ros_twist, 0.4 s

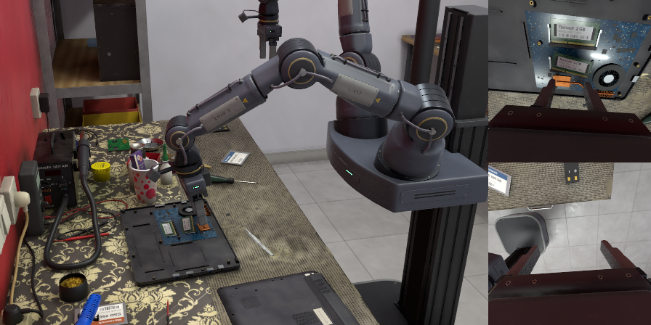R 243 -542 256, 0 0 -100, 0 -100 0, 110. L 592 108 41, -18 -1 -98, 7 -100 0, 50. Base. Camera 782 1362 747, -21 -89 -41, -97 23 1

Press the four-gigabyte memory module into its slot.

right_twist: {linear: {x: 0.000, y: 0.000, z: 0.000}, angular: {x: 0.00, y: 0.00, z: 0.00}}
right_gripper: {position: 0.110}
left_twist: {linear: {x: -0.001, y: 0.001, z: -0.015}, angular: {x: 0.00, y: 0.00, z: 0.00}}
left_gripper: {position: 0.050}
cmd_vel: {linear: {x: 0.000, y: 0.000}, angular: {z: 0.000}}
